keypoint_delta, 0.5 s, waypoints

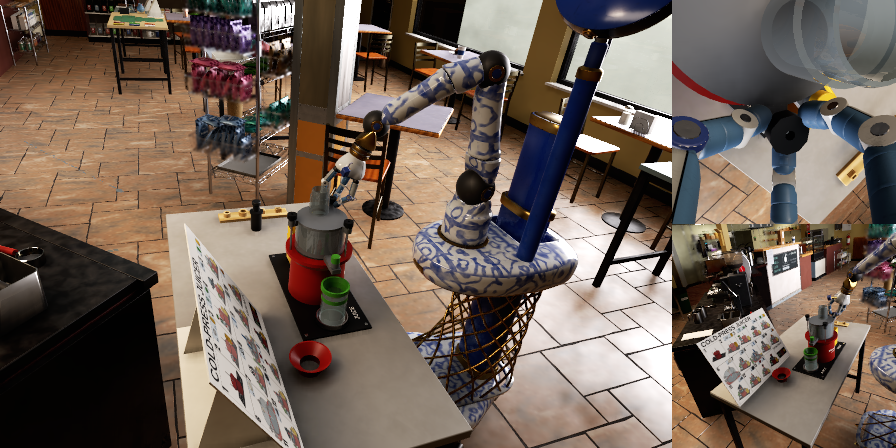R 45 608 1208, -40 91 -9, -64 -21 74, 21, tips 0 -18 146, 19 9 146, -15 9 146. Base. Camera 878, 4 50 87, 100 -9 0

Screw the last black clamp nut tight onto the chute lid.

R493498462484498575540504567t500512494i481494491m514491492 B500500500
